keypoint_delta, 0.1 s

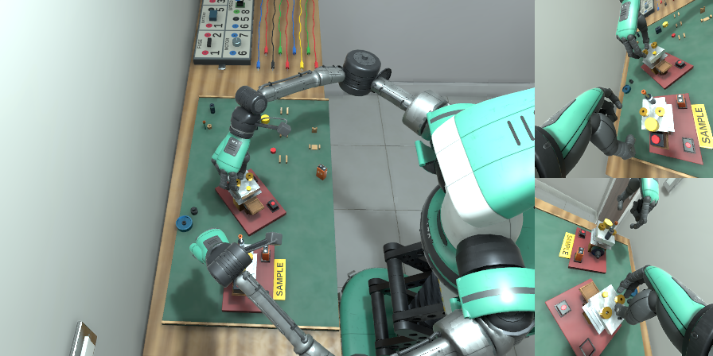R -83 1007 685, -1 100 0, -50 0 -86, 18, tips 15 30 124, 24 63 126, 5 62 124, -10 42 56, -22 42 51. L -108 973 449, 0 100 0, 48 0 -88, 38, tips 15 -10 114, 15 -83 115, 6 -43 74, -10 -41 66, -22 -39 60. Base. Camera 1157, 0 82 57, 100 0 0

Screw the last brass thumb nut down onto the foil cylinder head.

R500501500481501500517501498t499500500i500501500m500499500r500500501l501500500 L500501500502499495497499503t500500500i500500500m500500499r500500500l500500500 B500500500
